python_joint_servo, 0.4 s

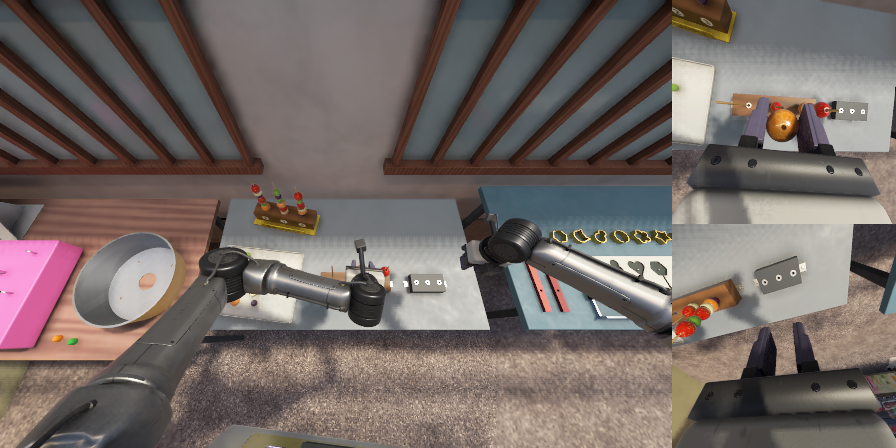R joints 69 66 -94 111 73 -72 48, 436 -355 318, 0 0 -100, 0 -100 0, 24. L joints 48 11 -91 113 9 -102 -86, 394 -51 304, 63 1 -78, 1 -100 0, 37. Torso joints 552. Base. Head 6 64. Camera 221 6 940, 43 4 -90, 10 -99 0
right.servo_j([1.205, 1.147, -1.646, 1.934, 1.273, -1.248, 0.842])
right.gripper.move(0.024)
left.servo_j([0.836, 0.185, -1.592, 1.965, 0.159, -1.782, -1.508])
left.gripper.move(0.037)
torso.move(0.552)
base.move(0.000, 0.000, 0.000)
head.move(0.101, 1.122)

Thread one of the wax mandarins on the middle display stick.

left.servo_j([0.849, 0.189, -1.580, 1.905, 0.172, -1.719, -1.527])
left.gripper.move(0.032)
head.move(0.102, 1.122)
